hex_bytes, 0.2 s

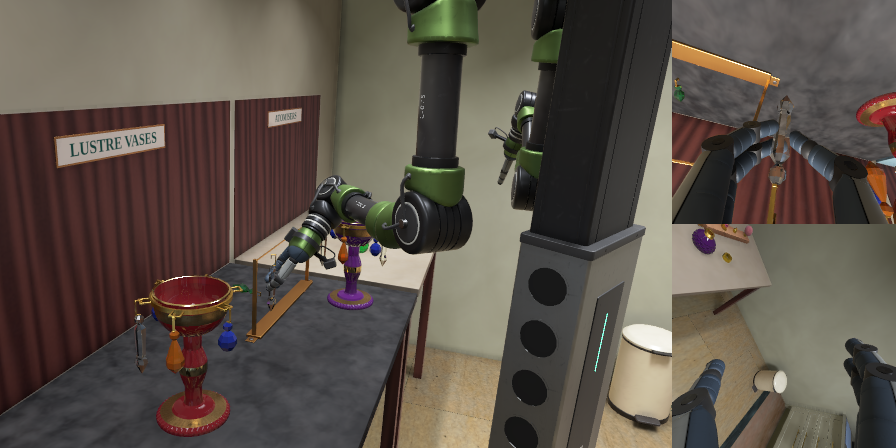R 553 221 1629, 21 50 84, 41 -83 39, 126, tips 0 -75 146, 12 74 147, -12 74 147. L -113 448 1088, -56 82 9, -6 7 -100, 9, tips 0 13 145, 12 -14 146, -12 -12 146. Base. Camera 1395, 2 27 96, 100 -6 0

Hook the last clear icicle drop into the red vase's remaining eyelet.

8008008008008008000008008008008008008008008008007A6A407DC73D7EF6ECFFF800800800800800800800800800800800800
